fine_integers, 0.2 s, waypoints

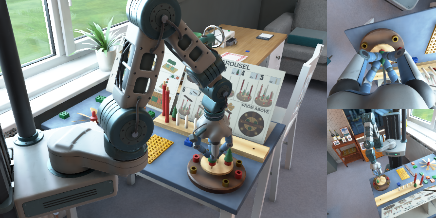R 481 -58 119, 12 10 -99, 37 92 14, 10, tips 0 -12 157, 15 0 157, 0 17 157, -14 0 156. Base. Camera 13 -764 757, 33 80 -50, 92 -38 0
48108,-5844,11863,5870,29781,1882,965,0,-1209,15671,1518,0,15666,0,1656,15697,-1393,0,15625,0,0,0

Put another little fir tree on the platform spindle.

48047,-5921,11456,5868,29779,1880,0,-100,-509,15271,714,300,15271,-200,56,14797,-493,300,15125,19,0,1
